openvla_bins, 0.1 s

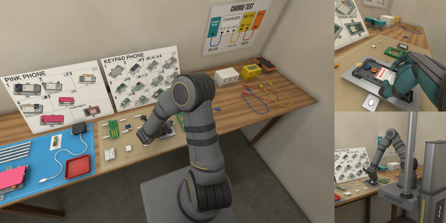R -20 73 808, -16 10 98, 94 -28 18, 18, tips 14 18 91, 14 60 92, 6 37 55. Base. Camera 692, 0 -62 -78

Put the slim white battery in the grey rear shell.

128 128 128 128 128 128 67 128 127 128 128 129 128 128 128 128 128 128 128
